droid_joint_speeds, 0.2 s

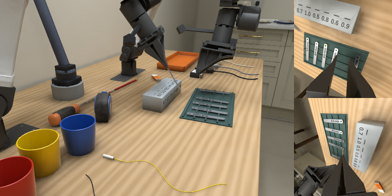R joints 69 20 88 46 116 -43, 311 62 127, 55 21 -81, -79 -19 -59, 0. L joints 6 24 86 72 70 10, 378 199 87, -8 -34 -94, -9 94 -34, 28. Camera 536 -546 292, -39 84 -38, 91 42 1

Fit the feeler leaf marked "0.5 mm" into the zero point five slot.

[-0.13, 0.22, -0.70, 0.68, -0.55, 0.33, 1.00, -0.20, -0.02, 0.08, -0.02, 0.00, -0.22, 0.63]
